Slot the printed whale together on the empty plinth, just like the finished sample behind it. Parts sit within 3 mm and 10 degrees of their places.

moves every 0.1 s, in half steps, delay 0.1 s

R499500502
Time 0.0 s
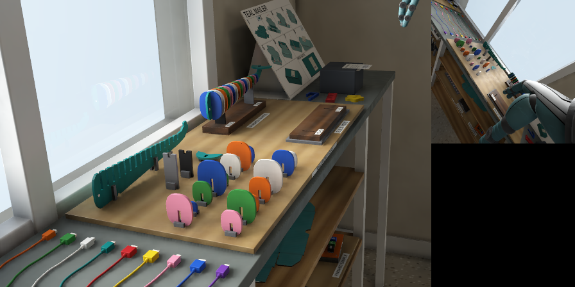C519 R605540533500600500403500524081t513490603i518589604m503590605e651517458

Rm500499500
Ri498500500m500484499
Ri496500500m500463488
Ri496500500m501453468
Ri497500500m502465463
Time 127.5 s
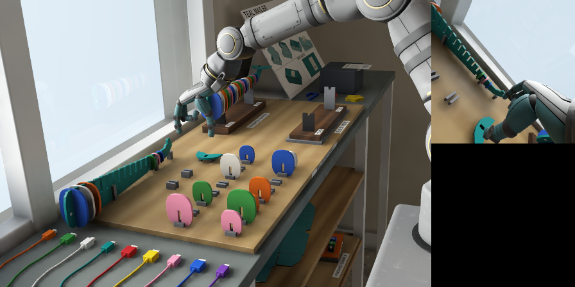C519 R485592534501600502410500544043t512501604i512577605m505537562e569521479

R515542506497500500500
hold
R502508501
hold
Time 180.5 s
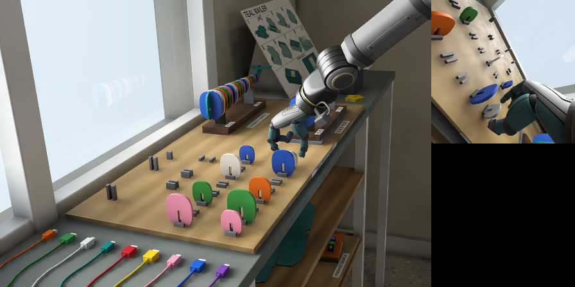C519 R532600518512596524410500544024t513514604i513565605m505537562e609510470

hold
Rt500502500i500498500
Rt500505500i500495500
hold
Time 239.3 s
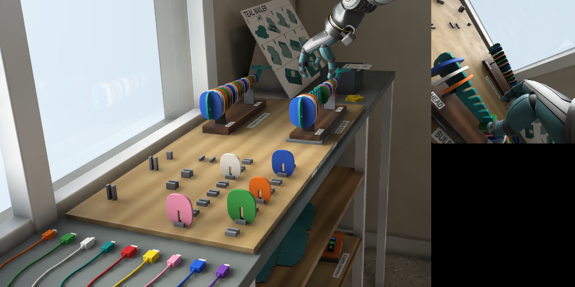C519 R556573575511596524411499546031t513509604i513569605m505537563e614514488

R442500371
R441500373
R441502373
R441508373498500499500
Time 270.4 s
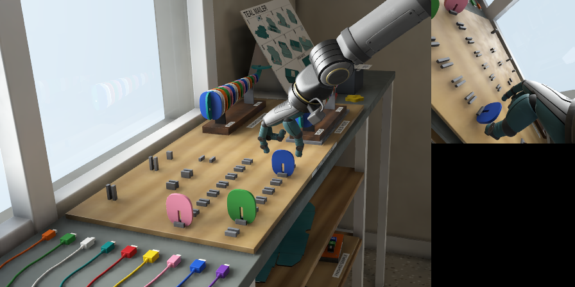C519 R527596508511597523410500544036t513506604i512572605m505537562e610509466

hold
hold
Rt500503500i500498500
Rt500505500i500496500
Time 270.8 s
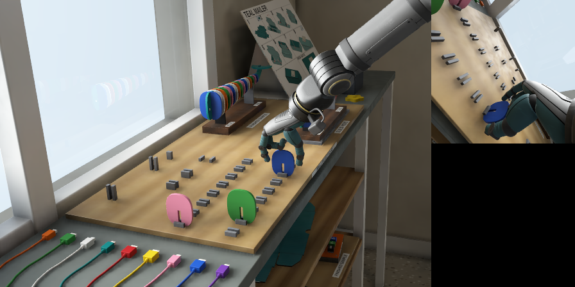C519 R527599508511597523410500544036t513506604i512572605m505537562e608510466

Ri500496500
Rt499504500i500495500
Rt499504500i500495500
Rt500504500i500495500
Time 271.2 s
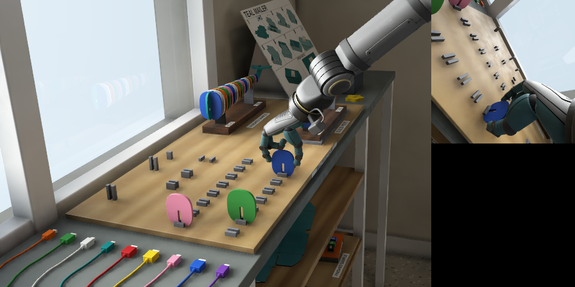C519 R527599508511597523410500544029t513511605i512568606m505537562e608510466

Rt501505499i501495499
Rt501512498i501489498m500500497
Rt502518497i502483497
Rt501517497
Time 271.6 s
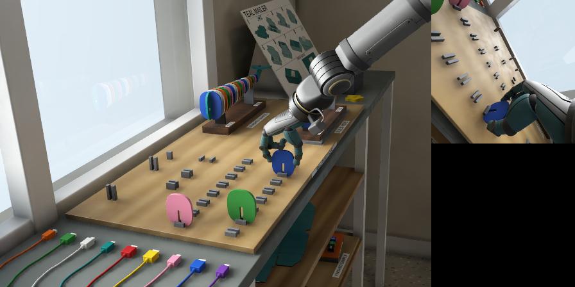C519 R527599508511597523410500544027t513512604i513566605m505537561e608510466

Rt501519497i502481497m500500497
hold
Rm500500497
hold
Rm500500498
R500490503
R502472504m500500498
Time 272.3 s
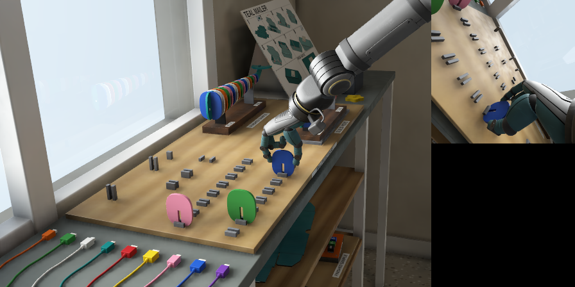C519 R527599508511597523410500544026t513513604i513565606m505537556e608510466

R508450519
R519434544
R530424570m500501498
R538420589
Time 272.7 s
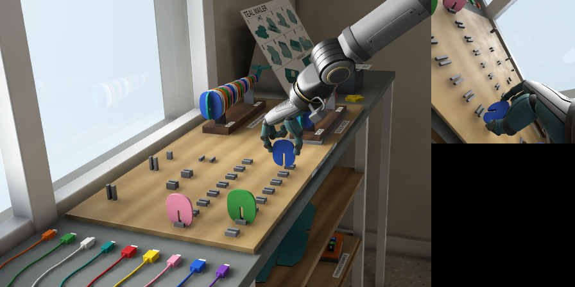C519 R528593510511597523410500544026t513513604i513565606m505537554e612508467

R542418600
R544420604503500500500
R546420605
R546422605
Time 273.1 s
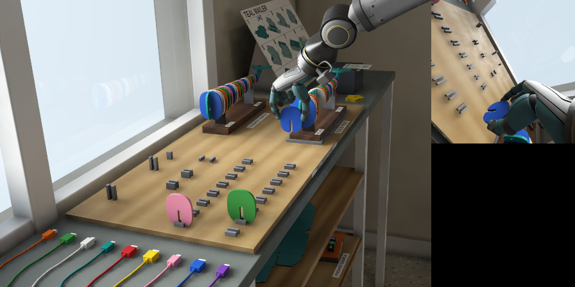C519 R534580525511597523410500544027t513513604i513565606m505538552e617507468

R548434609502500501500
R550452616
R553472623
R554486624502500501500
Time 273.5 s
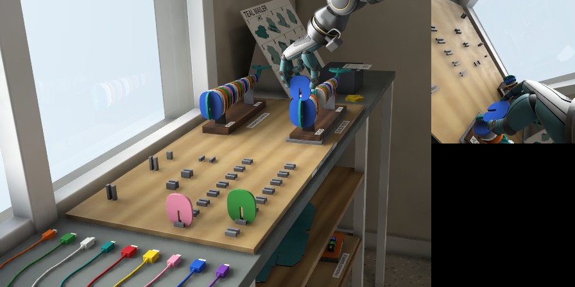C519 R542569543511596524410499544027t513513604i513565606m505538552e618507471

R554496624
R554500621
R546510602502500501500
R531522571
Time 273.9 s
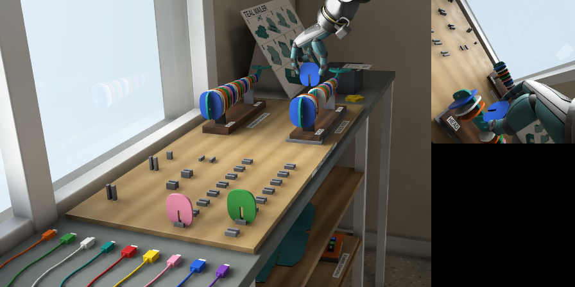C519 R550567563510596524410499544027t513513604i513565606m505538552e615510480

R517528540
hold
hold
R502504501
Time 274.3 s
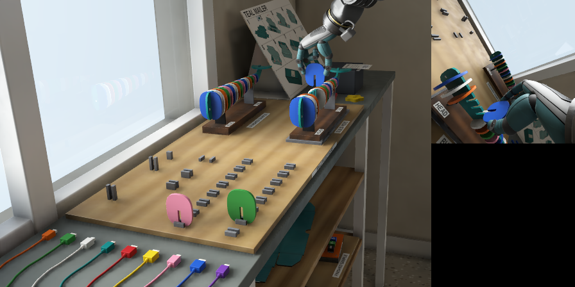C519 R554571572510596525410498544027t513513604i513565606m505538552e614513485

hold
hold
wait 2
R496506502
R495514504498500499500
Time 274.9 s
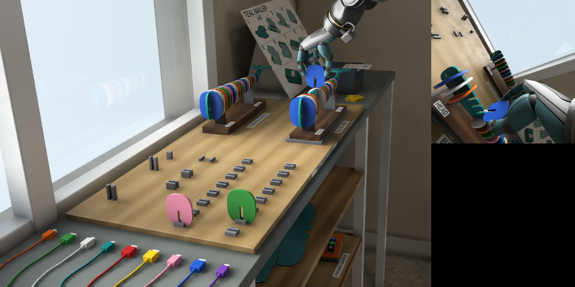C519 R555571572510596525410498544027t513513604i513565606m505538552e614513486

R495522504
R496524502
R497518500
R500512500
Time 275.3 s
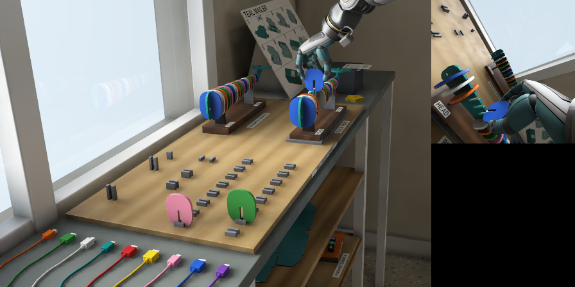C519 R554574573510596524410498544027t513513604i513565606m505538552e614513487

Rt503519497
hold
hold
hold
